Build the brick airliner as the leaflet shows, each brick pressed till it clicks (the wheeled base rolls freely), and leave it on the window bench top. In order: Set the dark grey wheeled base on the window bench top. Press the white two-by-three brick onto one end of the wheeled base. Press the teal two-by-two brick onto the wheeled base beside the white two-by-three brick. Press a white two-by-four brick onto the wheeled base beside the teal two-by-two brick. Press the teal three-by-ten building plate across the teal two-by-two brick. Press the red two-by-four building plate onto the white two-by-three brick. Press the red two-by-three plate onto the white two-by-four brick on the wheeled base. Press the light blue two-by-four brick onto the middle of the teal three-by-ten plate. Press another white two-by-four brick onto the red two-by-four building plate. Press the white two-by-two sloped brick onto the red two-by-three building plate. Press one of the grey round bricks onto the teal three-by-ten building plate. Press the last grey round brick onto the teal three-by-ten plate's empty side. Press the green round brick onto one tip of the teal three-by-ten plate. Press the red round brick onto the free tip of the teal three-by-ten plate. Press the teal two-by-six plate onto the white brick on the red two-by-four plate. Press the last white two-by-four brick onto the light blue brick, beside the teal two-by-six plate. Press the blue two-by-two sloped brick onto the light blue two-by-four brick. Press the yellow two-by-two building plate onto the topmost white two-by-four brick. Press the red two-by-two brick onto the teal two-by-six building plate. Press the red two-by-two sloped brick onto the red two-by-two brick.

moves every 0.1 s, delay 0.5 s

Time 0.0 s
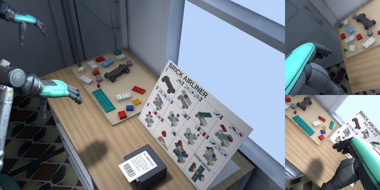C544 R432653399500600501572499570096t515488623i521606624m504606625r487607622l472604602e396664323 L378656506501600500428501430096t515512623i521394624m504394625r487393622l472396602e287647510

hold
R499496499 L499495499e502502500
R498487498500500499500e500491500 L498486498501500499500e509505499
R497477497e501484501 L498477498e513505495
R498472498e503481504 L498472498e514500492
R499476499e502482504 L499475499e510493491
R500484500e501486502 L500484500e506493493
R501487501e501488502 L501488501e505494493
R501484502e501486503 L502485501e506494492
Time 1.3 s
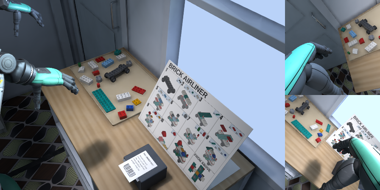C544 R431640398500600501571499570096t515488623i521606624m504606625r487607622l472604602e397654325 L378642505501600501429502430096t515512623i521394624m504394625r487393622l472396602e293646506

L501503501500500501500
hold
hold
B501500497
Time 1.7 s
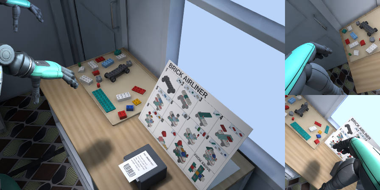C544 R432635399500600502571499570096t515488623i521606624m504606625r487607622l472604602e397649326 L378638505501600500428501430096t515512623i521394624m504394625r487393622l472396602e296645502

B505498490
B511497478
B517495466
B523493455
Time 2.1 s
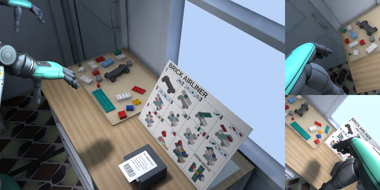C544 R432636399500600501571499570096t515488623i521606624m504606625r487607622l472604602e397650326 L379639506500600500428500430096t515512623i521394624m504394625r487393622l472396602e297646502

B528490446
L501500499 B531489438
B534488431
B536487426
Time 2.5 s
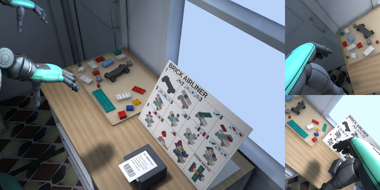C544 R435636392501600501575499566096t515488623i521606624m504606625r487607622l472604602e397650321 L388639502501600500425501434096t515512623i521394624m504394625r487393622l472396602e307646503

B537487423
B538487423
B538487424
B536487427
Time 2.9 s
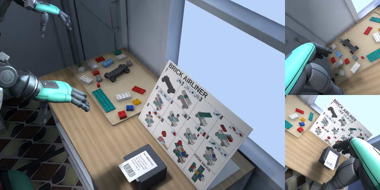C544 R445636374500600501584499554096t515488623i521606624m504606625r487607622l472604602e396650312 L415639490501600500416501446096t515512623i521394624m504394625r487393622l472396602e329646503

B533488431
B530489438
B527491446
B522493456
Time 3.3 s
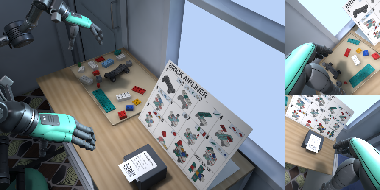C544 R453636341501600501595499531096t515488623i521606624m504606625r487607622l472604602e390650291 L453639461501600500405501469096t515512623i521394624m504394625r487393622l472396602e378646494

B516495467
B510497479
B505499491
hold
